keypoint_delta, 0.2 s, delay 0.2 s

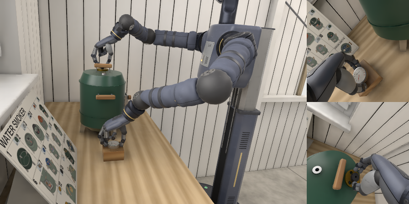R -232 166 1095, 0 100 0, -100 0 2, 29, tips 12 25 124, 25 67 125, 6 71 125, -10 42 57, -22 41 52. L -125 442 819, 0 100 1, 100 0 1, 46, tips 15 -14 125, 23 -75 125, 6 -76 125, -10 -40 66, -22 -40 59. Base. Camera 1251, 3 30 95, 100 -8 0

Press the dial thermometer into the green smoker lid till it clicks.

R500489500504500501495500499t503500501i499502500m500498501r500497508l501498506 L500500500481500500519500501t501481496i499509498m500510497r500499499l501500499
